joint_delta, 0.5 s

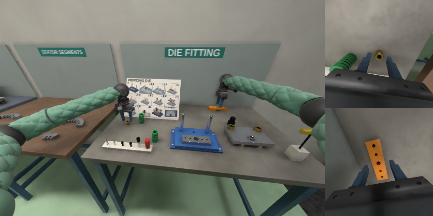R joints 95 32 -96 56 -85 88 -68, 1032 -325 56, 1 0 -100, -100 -3 -1, 60. L joints 71 60 -64 112 84 -102 49, 716 351 43, 0 0 -100, 0 100 0, 45. Torso joints 539. Base. Camera 154 16 474, 86 14 -49, 16 -99 0

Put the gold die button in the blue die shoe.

L489501497501490510499500 B500500500
